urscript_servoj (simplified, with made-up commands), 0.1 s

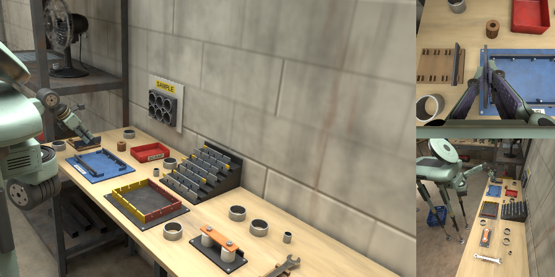R joints -115 84 63 114 84 80 2, 565 385 90, 60 1 -80, 0 -100 -1, 5. Torso joints 573. Camera -44 -997 697, 65 67 -37, 74 -67 7
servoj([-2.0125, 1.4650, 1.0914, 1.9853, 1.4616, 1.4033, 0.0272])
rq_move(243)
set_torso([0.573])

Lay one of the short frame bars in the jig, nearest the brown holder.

servoj([-2.0374, 1.4348, 1.1164, 2.0506, 1.4811, 1.3897, -0.0013])
rq_move(255)
